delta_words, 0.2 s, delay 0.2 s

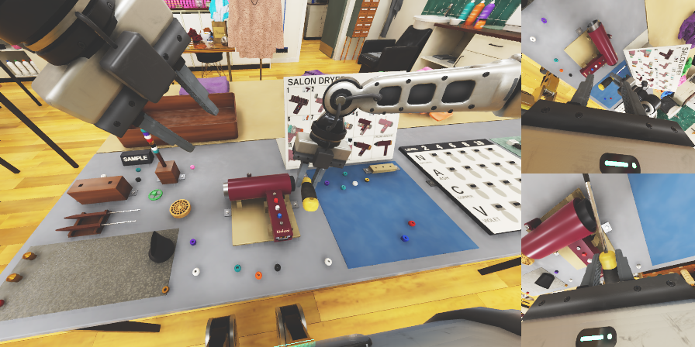R 115 339 283, -16 97 -16, 98 14 -12, 26. L -87 125 206, 33 86 39, 52 -51 69, 50. Base. Head -8 47. Camera 454, 0 73 68, 100 0 0

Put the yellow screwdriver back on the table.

R right 56 down 75 away 11 tipaway 13 ccw 10 tipright 8 close 26 L right 0 tipaway 0 B500500500
